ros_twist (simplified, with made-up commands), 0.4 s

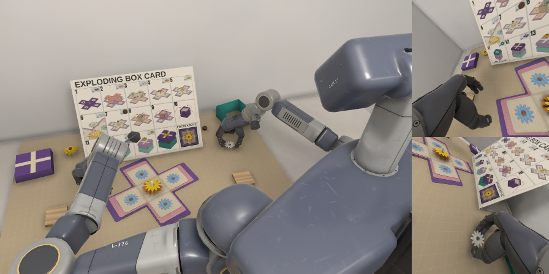R 602 -134 24, 0 0 -100, 67 74 0, 37, tips 15 21 124, 24 73 125, 7 72 126, -10 40 64, -21 39 59. L 544 360 108, 0 0 -100, -91 -42 0, 60, tips 15 -9 125, 24 -85 126, 6 -84 125, -10 -40 66, -22 -39 59. Camera -149 405 816, 67 -38 -64, -48 -87 2

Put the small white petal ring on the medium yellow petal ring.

right_twist: {linear: {x: 0.002, y: 0.000, z: 0.023}, angular: {x: 0.00, y: 0.00, z: 0.00}}
right_gripper: {position: 0.034}
right_thumb: {thumb_x: 0.000, thumb_y: 0.000, thumb_z: 0.000}
right_index: {index_x: 0.000, index_y: 0.000, index_z: 0.000}
right_middle: {middle_x: 0.000, middle_y: 0.000, middle_z: 0.000}
right_ring: {ring_x: 0.000, ring_y: 0.000, ring_z: 0.000}
right_little: {little_x: 0.000, little_y: 0.000, little_z: 0.000}
left_twist: {linear: {x: 0.000, y: 0.000, z: 0.000}, angular: {x: 0.00, y: 0.00, z: 0.00}}
left_gripper: {position: 0.060}
left_thumb: {thumb_x: 0.000, thumb_y: 0.000, thumb_z: 0.000}
left_index: {index_x: 0.000, index_y: 0.000, index_z: 0.000}
left_middle: {middle_x: 0.000, middle_y: 0.000, middle_z: 0.000}
left_ring: {ring_x: 0.000, ring_y: 0.000, ring_z: 0.000}
left_little: {little_x: 0.000, little_y: 0.000, little_z: 0.000}
